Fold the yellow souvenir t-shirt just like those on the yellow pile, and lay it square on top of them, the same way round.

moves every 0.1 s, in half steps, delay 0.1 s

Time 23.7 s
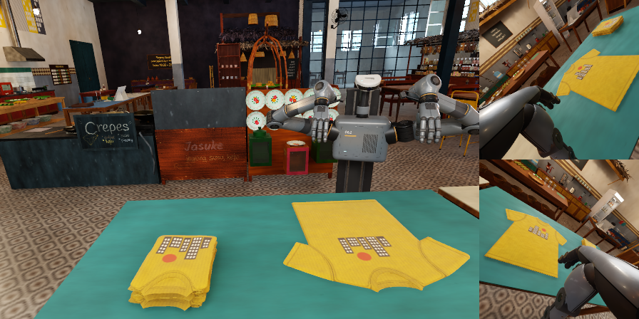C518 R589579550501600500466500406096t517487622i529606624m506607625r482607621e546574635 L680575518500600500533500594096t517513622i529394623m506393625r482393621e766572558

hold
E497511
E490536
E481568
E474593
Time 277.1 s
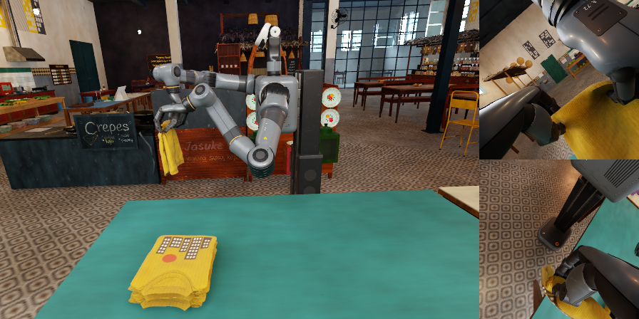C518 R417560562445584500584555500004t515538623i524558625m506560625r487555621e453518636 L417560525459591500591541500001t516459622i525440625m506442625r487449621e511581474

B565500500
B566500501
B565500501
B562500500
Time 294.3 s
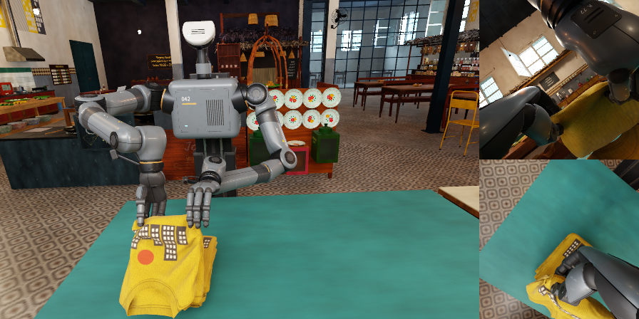C518 R430598407494564423505577563004t518538623i524558625m506559625r487553621e373532482 L467598404494574432506568573001t512458621i524442625m506440626r487449621e539594511

R502518526 L504518526504500500500
R504520526504500500500 L504518526
R504520526 L503520524504500500500t510470484
R504520526504500500500 L503522524
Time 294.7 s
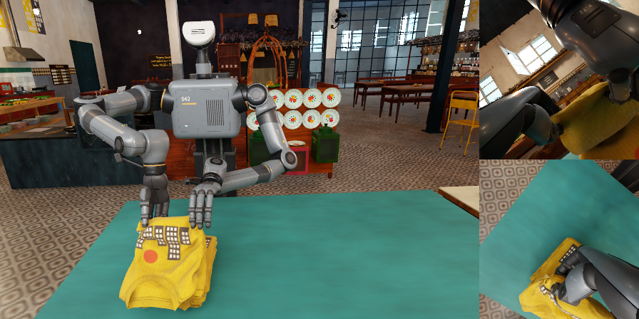C518 R431602413494566425505576565004t518538623i525558625m506559625r487553621e371533483 L468602410494575434506566575001t512458621i524442625m506440626r487449621e540595515

R501520524 L503522524504500500500
R501522524502500500500 L501522524e509502513
R501522524502500500500 L501520524502500500500
R503522524504500500500 L503522524504500500500
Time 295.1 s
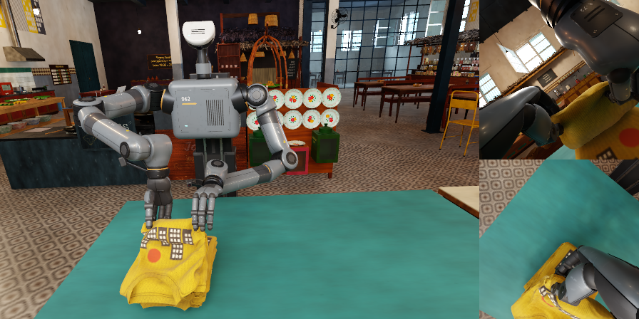C518 R431607418494567426506574567004t518538623i525558625m506559625r487553621e370535484 L468607415495576436506564576001t512458621i524442625m506440626r487449621e542596519

R503522522 L503522522
R503522522504500500500 L501524522502500500500
R501524522 L501524522502500500500
R501524522 L501524522504500500500
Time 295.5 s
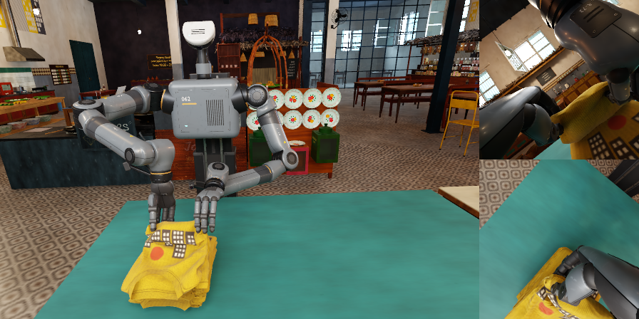C518 R432611423494569428506573569004t518538623i525558625m506559625r487553621e369537485 L469612420495578437506563578001t512459621i524442625m506440626r487449621e543597524

R501524522502500500500 L503524522
R503524522 L503524522502500500500
R503524520502500500500 L503524520
R503522518504500500500 L503522518502500500500
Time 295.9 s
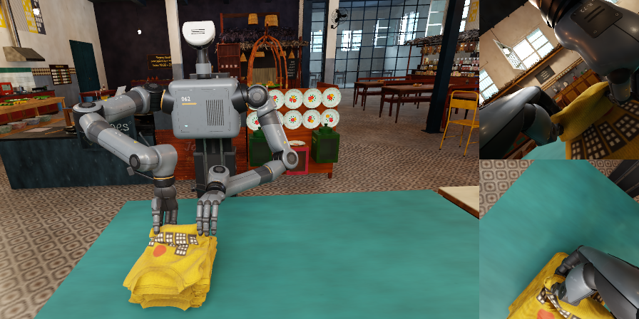C518 R432617428494570428506572569004t518538623i525558625m506559625r487553621e368539486 L469617425495579439506561579001t512459622i524442625m506440626r487449621e544598528

R501520516 L503520516
R501514512i498478490 L501516512502500498500e506498504
R501510510 L500510508
hold
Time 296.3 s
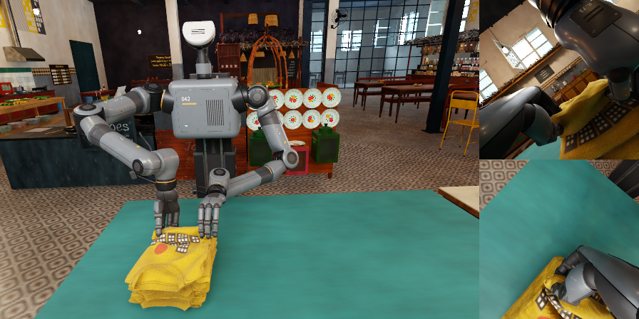C518 R433621431494571429506571570004t518538623i525558625m506559625r487553621e368541486 L470621428496580440506560579001t512459622i524442625m506440626r487449621e545598530

L500502502
hold
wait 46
R502500502 L500500502
R502502504 L502502506498500500500
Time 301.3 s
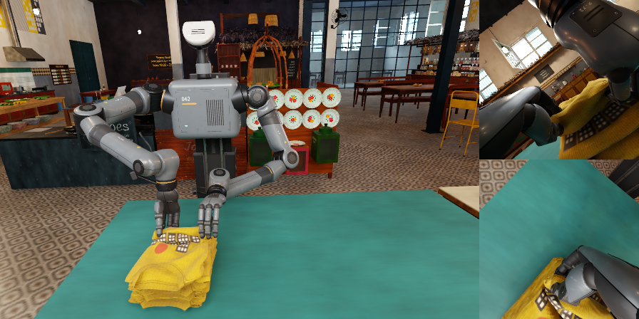C518 R433621431494571430506571570004t518538623i525558625m506559625r487553621e368541486 L470621428496580440506560579001t512459622i524442625m506441626r487449621e545598530

R502504508498500500500 L503504510496500502500
R503506512496500500500 L503506512494500502500
R503506514494500500500 L503506514494500500500
R501506516494498500500 L503506516494500500500
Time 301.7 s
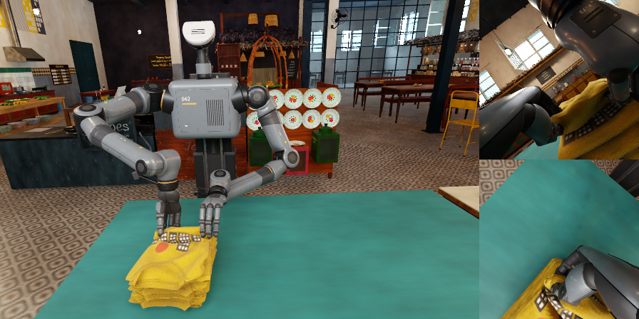C518 R433622433494569428506572569004t518538623i525558625m506559625r487553621e368541486 L470622430495578437505563577001t512459622i524442625m506441626r487449621e546598532

R501508518496498500500 L503508516494500500500
R501510516496500500500m500488495 L503508516494500500500
R503510516496500502500 L501506514494500500500
R503510514496500502500 L501506512494502500500
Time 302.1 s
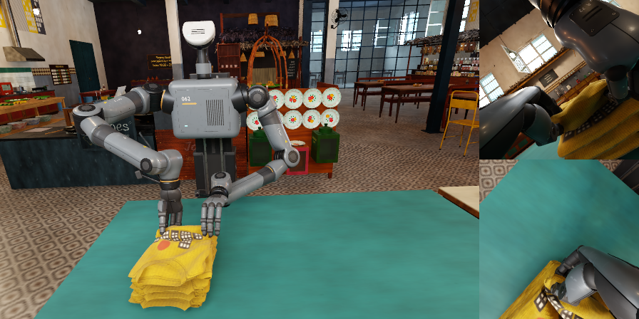C518 R434623436495566425505575566004t518537623i525558625m506558625r487553621e367541487 L471623433495574433505567574001t512459622i525442625m506441626r487449621e547598535

R503510510 L503506510496502500500
R500508508t503535482r500498500 L502506506498500500500
R500508506500500500500
hold
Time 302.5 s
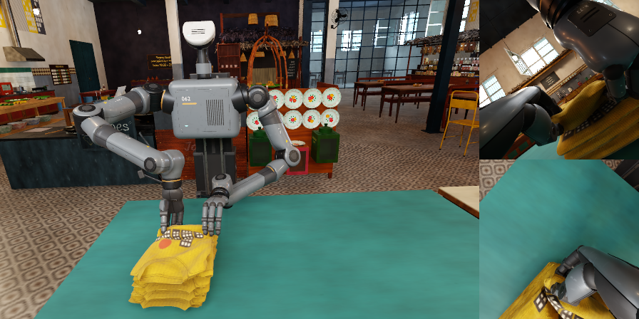C518 R434623437494565424505576564004t518537623i525558625m506557625r487552621e366541487 L471624435494572431505569572001t512459622i525442625m506441626r487449621e548598536

hold
R498506500
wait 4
R498506498498500502500 L500500498498500500500
R498504498496500502500 L500498498496500500500
